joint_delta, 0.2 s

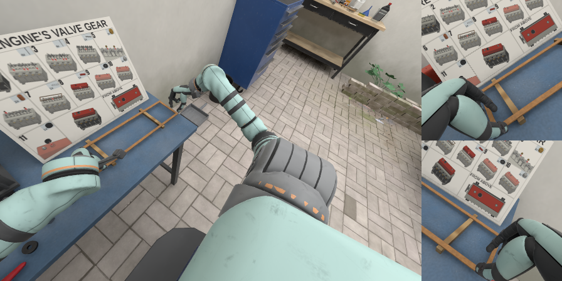R joints 11 50 24 102 94 -88 28, 489 -448 764, -1 30 -95, 100 2 0, 12, tips 13 22 104, 13 56 105, 5 37 63. L joints 75 17 -68 101 53 -102 131, 485 -125 749, 1 -31 -95, -100 -2 0, 11, tips 13 -23 105, 13 -56 105, 5 -37 62. Torso joints 135. Base. Head -56 45. Camera 179 -70 1232, 18 -59 -79, -80 -56 23

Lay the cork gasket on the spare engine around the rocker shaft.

R499481496484484510480499t500500500i500501500m500500500 L498500498498497504499501t500500500i500500500m499500500 T501 B500500500
